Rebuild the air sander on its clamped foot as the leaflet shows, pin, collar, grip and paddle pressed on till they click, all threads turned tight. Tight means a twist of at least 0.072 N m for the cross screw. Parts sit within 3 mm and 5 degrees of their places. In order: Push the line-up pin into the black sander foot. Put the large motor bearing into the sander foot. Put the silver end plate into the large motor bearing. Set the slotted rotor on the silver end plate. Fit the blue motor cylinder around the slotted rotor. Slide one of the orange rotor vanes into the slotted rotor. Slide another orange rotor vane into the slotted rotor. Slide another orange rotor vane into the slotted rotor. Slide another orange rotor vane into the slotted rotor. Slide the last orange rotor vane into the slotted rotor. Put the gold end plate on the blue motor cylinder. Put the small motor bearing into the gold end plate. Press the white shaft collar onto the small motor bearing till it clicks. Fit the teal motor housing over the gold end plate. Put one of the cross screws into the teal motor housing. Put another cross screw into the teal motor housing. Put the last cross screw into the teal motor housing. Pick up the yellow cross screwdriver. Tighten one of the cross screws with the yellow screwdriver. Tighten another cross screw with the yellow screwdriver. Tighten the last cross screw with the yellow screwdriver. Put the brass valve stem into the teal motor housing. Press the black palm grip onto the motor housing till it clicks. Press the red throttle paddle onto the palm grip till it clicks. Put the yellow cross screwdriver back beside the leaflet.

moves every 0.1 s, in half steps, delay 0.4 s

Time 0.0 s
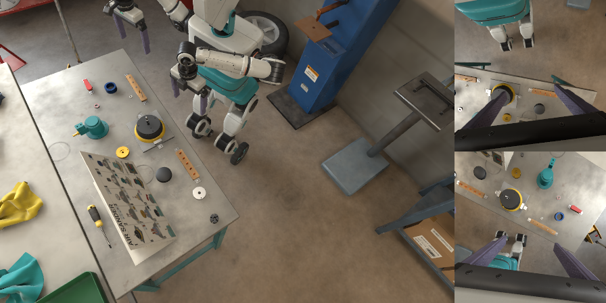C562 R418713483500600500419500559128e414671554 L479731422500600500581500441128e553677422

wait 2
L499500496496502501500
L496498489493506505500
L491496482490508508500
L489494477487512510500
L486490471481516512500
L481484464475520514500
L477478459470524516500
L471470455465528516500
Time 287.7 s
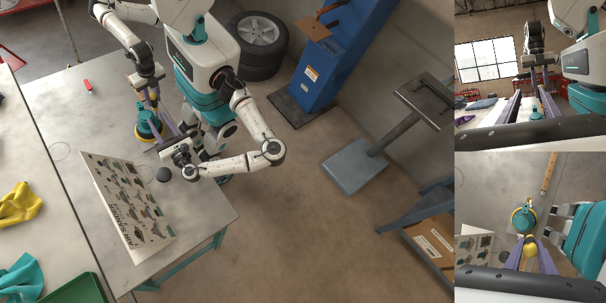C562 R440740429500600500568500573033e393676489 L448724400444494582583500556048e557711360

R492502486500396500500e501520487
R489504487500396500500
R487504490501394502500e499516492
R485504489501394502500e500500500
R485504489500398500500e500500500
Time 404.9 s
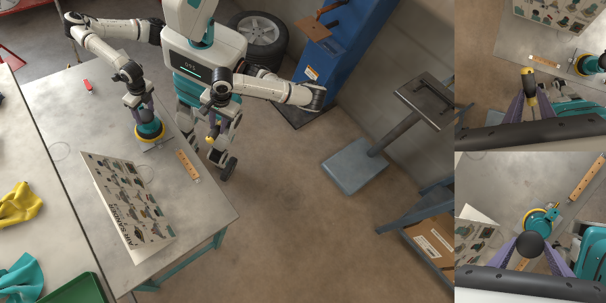C562 R429755422500600498548501588073e373684470 L508722388500600500413500549032e581671390

R500508500
hold
hold
R500500500
hold
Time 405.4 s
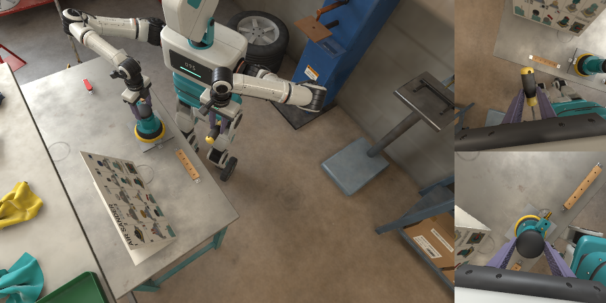C562 R426760430501600500544500590073e368687478 L508722388500600500413500549032e581671390

hold
R500502500
R503506501
R503510501
R503510501
R501510502
R500512500
R500512500
R500510500
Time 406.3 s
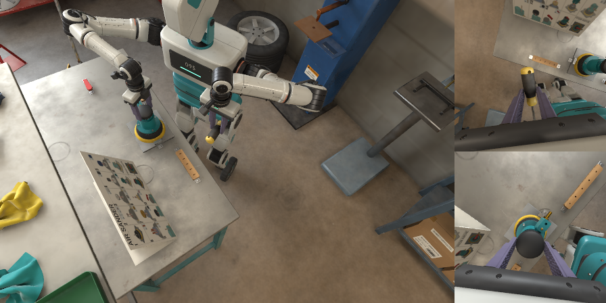C562 R427762430500600500544500590073e368688477 L508722388500600500413500549032e581671390

R500510500
R500512500
R500512500
R500508500
hold
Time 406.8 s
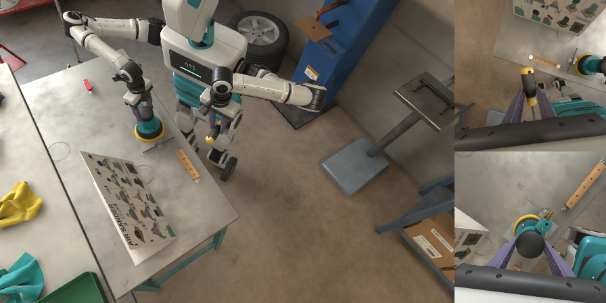C562 R427765430501600500544500590073e368689477 L508722388500600500413500549032e581671390

hold
R500506500
R500510500499500503500
R500514500
R500520500
R498524501
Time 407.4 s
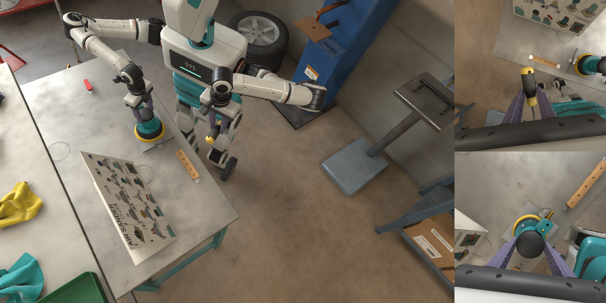C562 R427767430500600500544500590073e368690476 L508722388500600500413500549032e581671390

R497526499
R497528499
hold
hold
hold
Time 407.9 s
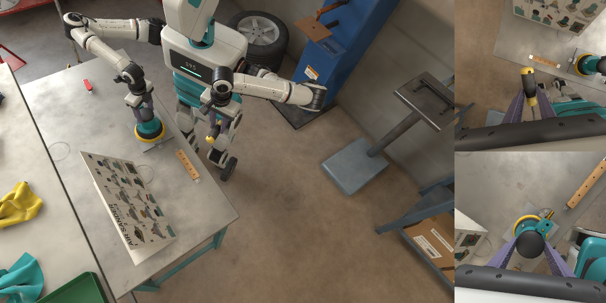C562 R427768430499600499544501590073e368690476 L508722388500600500413500549032e581671390

R497512499
R497502499
R497498499
hold
R497496499
Re503490501
hold
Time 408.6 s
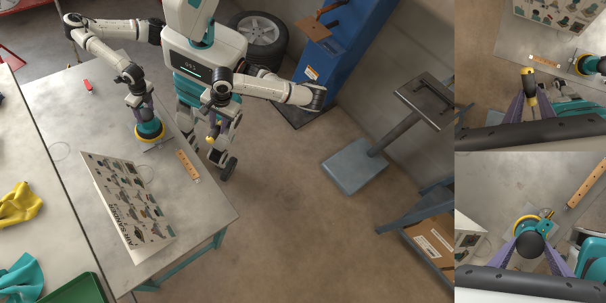C562 R427768430499600499545501589072e368691476 L508722388500600500413500549032e581671390

hold
R497498499
R497500499500498500513
hold
hold
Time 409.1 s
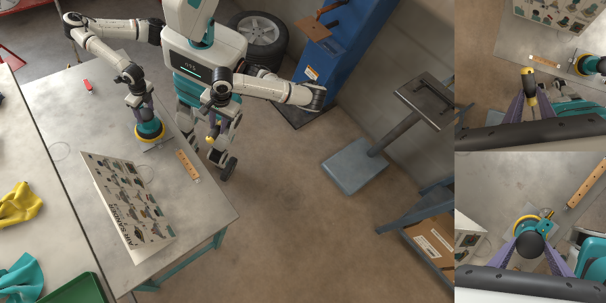C562 R427768430499600499545501589072e368690476 L508722388500600500413500549032e581671390

hold
R500500500502500499500
hold
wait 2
R500480500
R497456503
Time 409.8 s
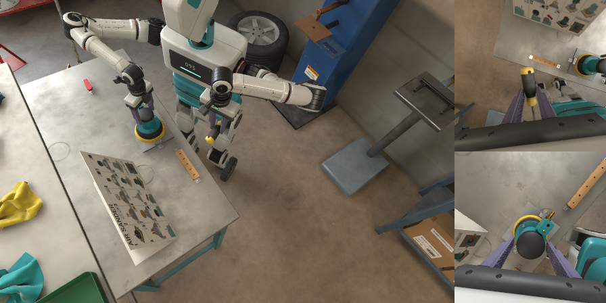C562 R427768430500600500544500590085e368690476 L508722388500600500413500549032e581671390

R484434513500502500500
R465426527500506500493
R437452547500510500500
R414488565500512500488
R404512573500514500500e478548627
R404522573501516502494e489552629
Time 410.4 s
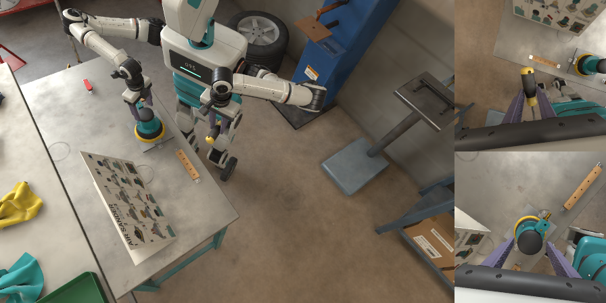C562 R425759431500600500545500589085e368687479 L508722388500600500413500549032e581671390

R406524572503516501500e500562625
R404524573503514501495e514564617
R401526572503514501500
R403526571501514502494
R404526573501516502500
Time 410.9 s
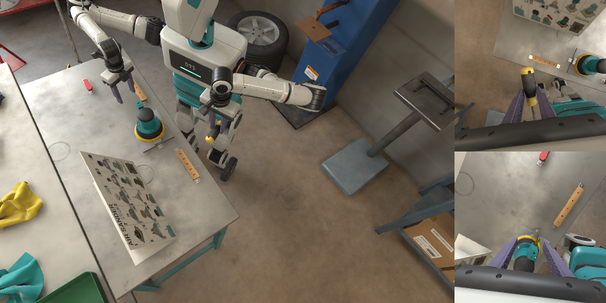C562 R403755448500600499555501583069e362696511 L508722388500600500413500549032e581671390

R402524573503516503495
R402524573503514503500e541542559
R402526573501514502495e539536549
R401526572501516502500
R402526573503516503495
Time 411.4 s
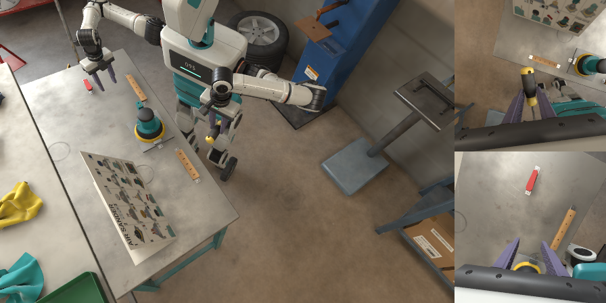C562 R377762468501600499566500575058e370713541 L508722388500600500413500549032e581671390

R401524572501514504500
R403526571501514504497
R417540563503512503500
R435552547501510502500
R461552526501506502500
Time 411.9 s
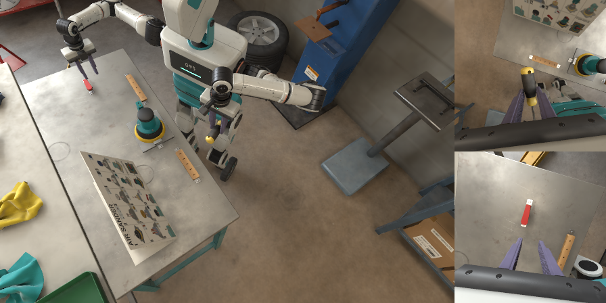C562 R351768488501600499576500565043e380721554 L508722388500600500413500549032e581671391

R485544510e503504501
R496526501
hold
hold
hold
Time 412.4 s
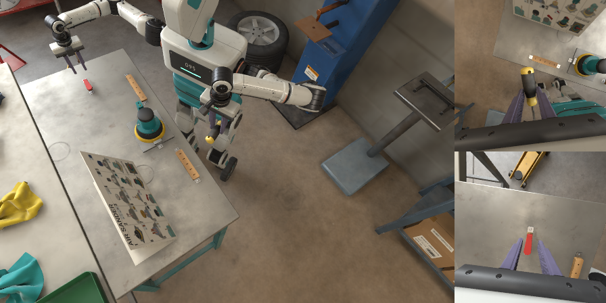C562 R332779502501600499582500557040e382720557 L508722388500600500413500549032e581671390

hold
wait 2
R500518500
R498534501
R498546501
R500548500
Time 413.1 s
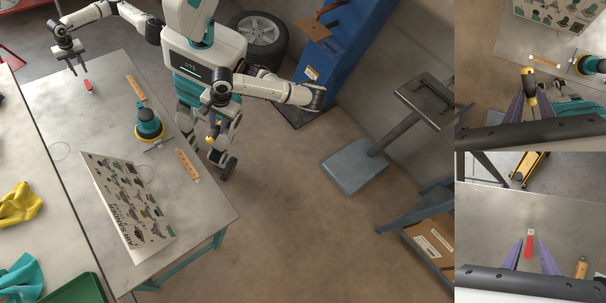C562 R332783502500600500582500557040e383721557 L508722388500600500413500549032e581671390

R500544500e499506498
R500534500
R500518500
hold
hold
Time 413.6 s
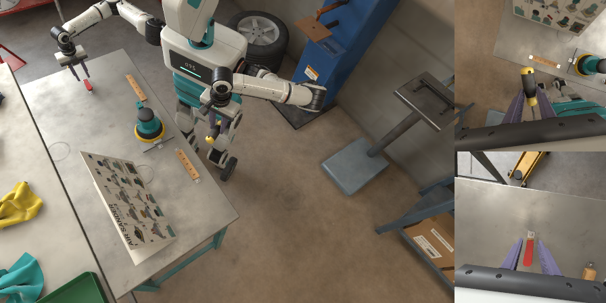C562 R332793502500600500582500557040e383720557 L508722388500600500413500549032e581671390

R500500500500500500460
hold
hold
hold
hold
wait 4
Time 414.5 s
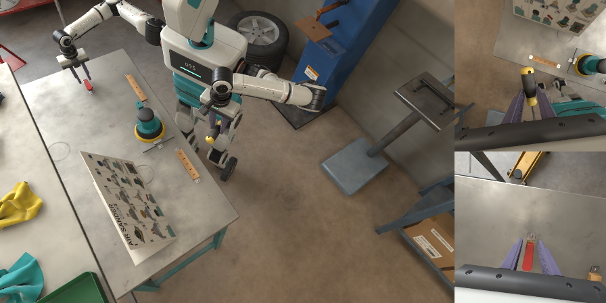C562 R332797502500600500582500557040e383721557 L508722388500600500413500549032e581671390

hold
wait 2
R500480500
R501456497
R512434491
R528424483e499504498
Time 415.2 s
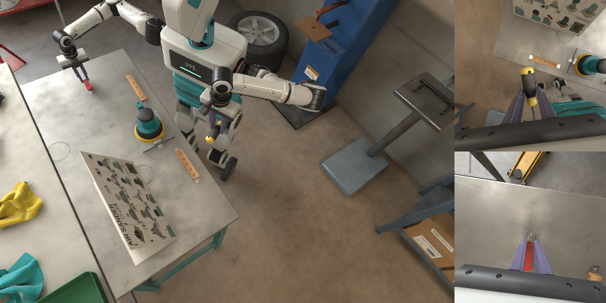C562 R332797502500600500582500557018e383721557 L508722388500600500413500549032e581671390

R552436464e500502500
R577456444e493500492
R590466434e486494486
R592466433e482492481
R593468435e474488474
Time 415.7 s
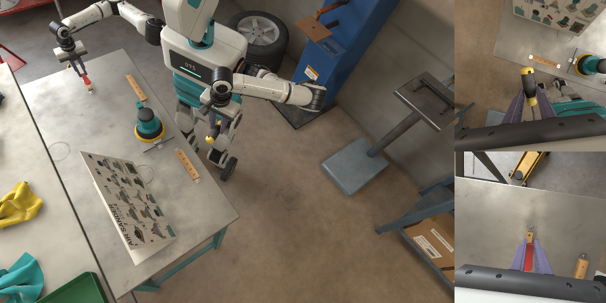C562 R336781499499600499582501557018e383721557 L508722388500600500413500549032e581671390

R592468433e468486463
R592468433
R592466433
R594468434
R594466433
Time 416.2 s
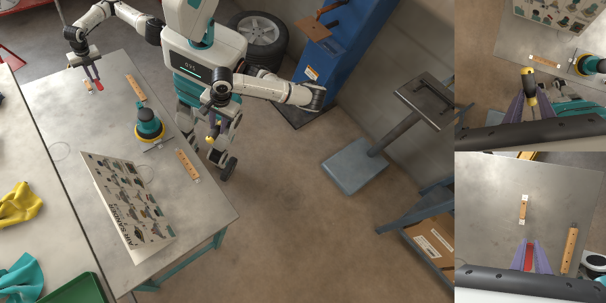C562 R360772481499600500582501557018e379719554 L508722388500600500413500549032e581671390

R591468431
R592468433
R594466433
R594468433e486438383
R587472437e499438390
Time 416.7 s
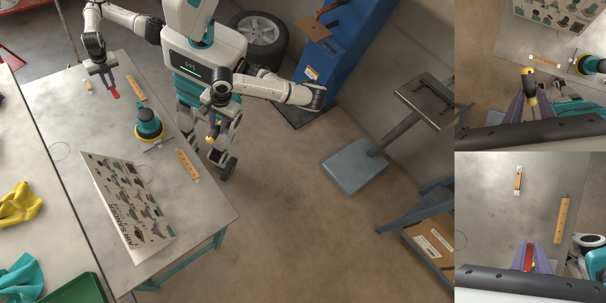C562 R385762463499600500582501557018e368710537 L508722388500600500413500549032e581671390

R574480447
R545504467
R518524486
R504522499
R500508500
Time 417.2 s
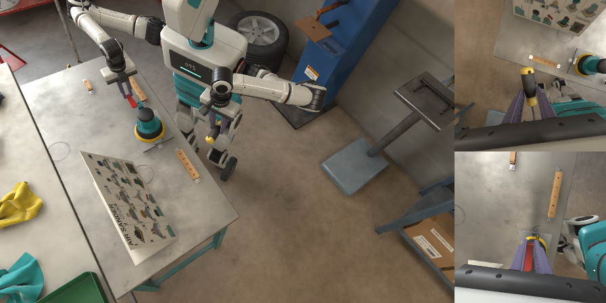C562 R409754446499600500582501557018e362694506 L508722388500600500413500549032e581671390

hold
hold
hold
hold
hold
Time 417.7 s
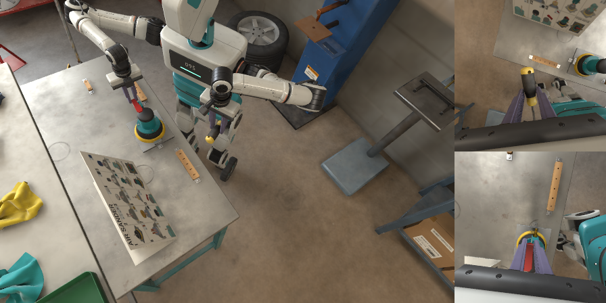C562 R413757443500600500582500557018e362693499 L508722388500600500413500549032e581671390

R503500501
R506502504
R507502506
R509502507
R509500507500502500500
R509500507
R509504505
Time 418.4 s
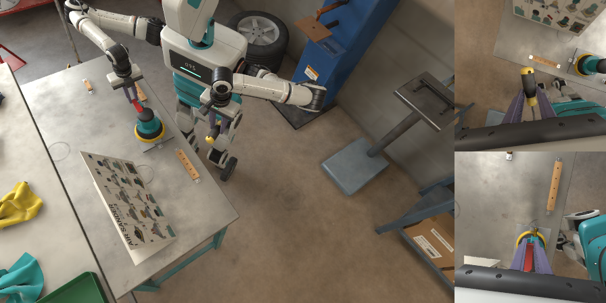C562 R413757443500600500582500557018e362692499 L508722388500600500413500549032e581671390

R509506505
R504508505
R501510502
R500512500
R500512500
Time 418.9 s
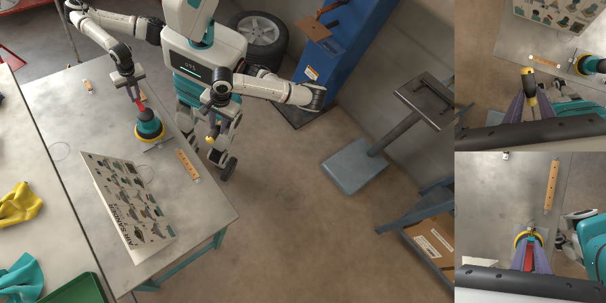C562 R416758445500600500583501556018e362692498 L508722388500600500413500549032e581671390

R500510500
hold
hold
R500502500
R500506500
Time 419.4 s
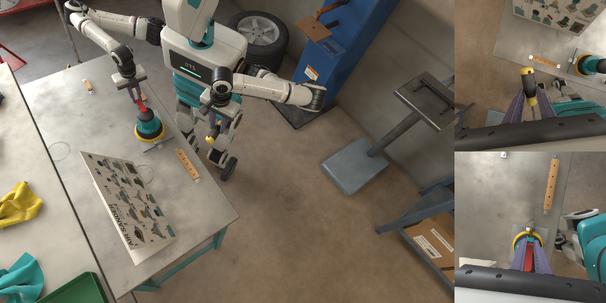C562 R416761446500600500583500556018e362693498 L508722388500600500413500549032e581671390

R500510500
R500516500
R500520500502500499500
R500520500
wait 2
R500510500
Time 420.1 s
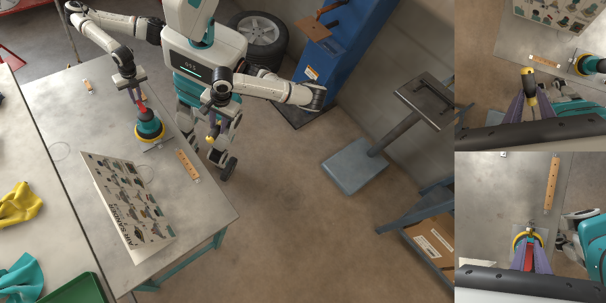C562 R416762446500600499583501556018e362694498 L508722388500600500413500549032e581671390

R500502500
R500498500
hold
R500496500
hold
hold
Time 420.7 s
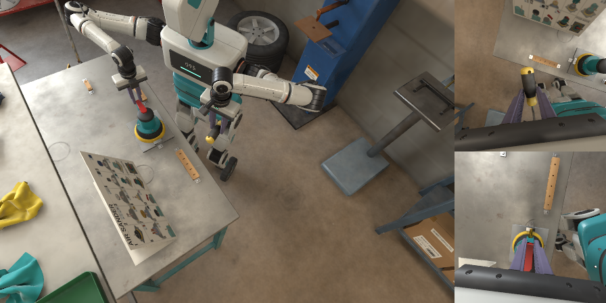C562 R416762446500600500583500556018e362694498 L508722388500600500413500548032e581671390

R500498500
R500500500500500500514
hold
hold
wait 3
R500482500
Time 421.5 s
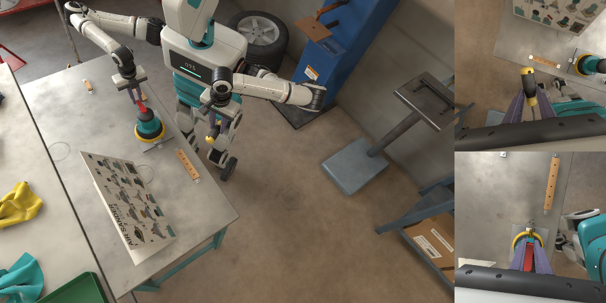C562 R416762446500600500583500556030e362694498 L508722388500600500413500549032e581671390

R500460500
R500440500e508472503
R500430500e510466504
R500440500
R501458502
R500478500
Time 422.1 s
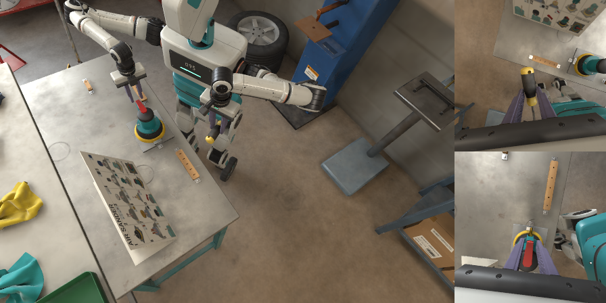C562 R416756446500600500583500556032e362692498 L508722388500600500413500549032e581671390

hold
hold
hold
B497500503
B489500511
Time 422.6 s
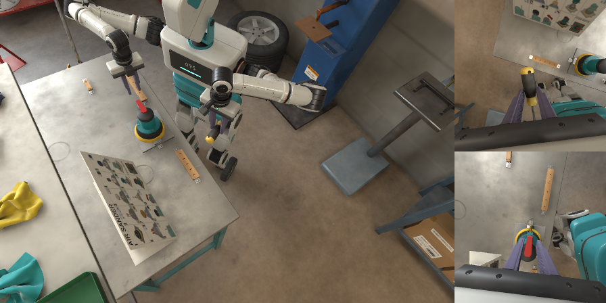C562 R416743446500600500583500556032e364686499 L508722388500600500413500549032e581671390

B477500523
B465499535
B455498545
R503500501 L503498503 B447497553
B441497559
B438497563
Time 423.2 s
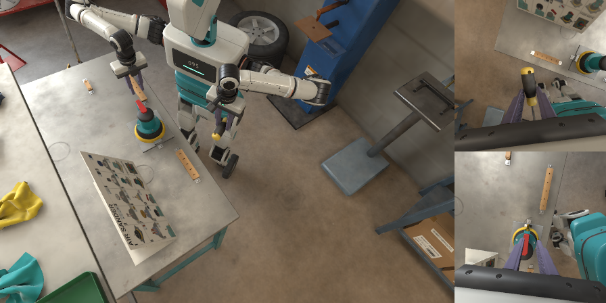C562 R421744447500600500580500560032e366686498 L515722394500600500410500544032e587671398

R501498502 B437496564
B438496563
B442496559
B448497554
B456498546
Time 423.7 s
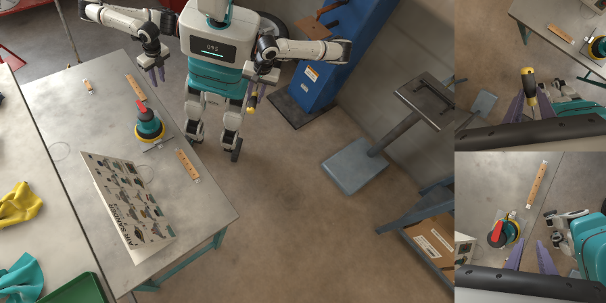C562 R444744461500600500565500576032e378686498 L548722430500600500403500524032e615671446

B465499535
B476500524
R497502499 B488500512
L498500494 B500500506
B510500509
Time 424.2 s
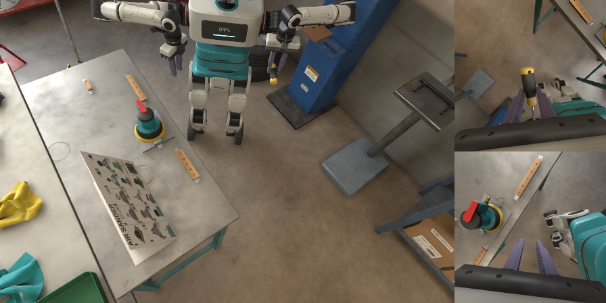C562 R461743478500600500548500588032e390686500 L569722468500600499400500503032e632671501

B520500518
L502502499 B528501528
B536501537
B544502544
R501500497 B551502551
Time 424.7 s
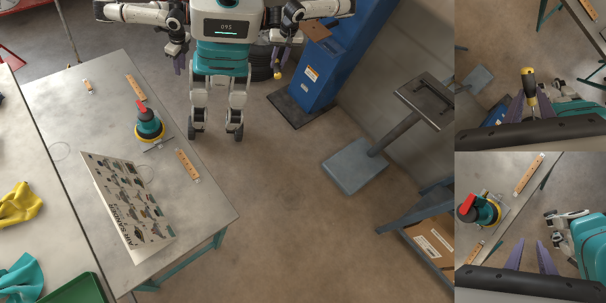C562 R464744477500600500544500590032e392686498 L572722473500600500400500498032e634671512

B556503557
L502500499 B561504561
R502500499 L503500501 B565504564
B567504567
B567504568
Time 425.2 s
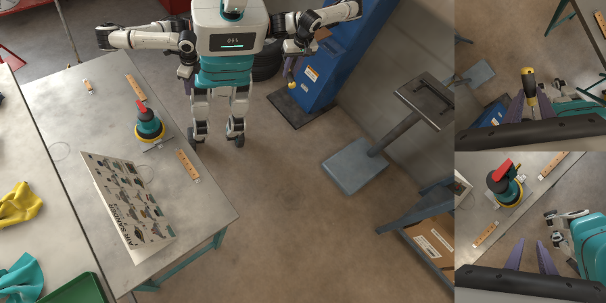C562 R479744446500600500528500596032e403686460 L587722460500600500402500482032e641671509

B566504567
B565504565
B562504562
B558503558
B552503552
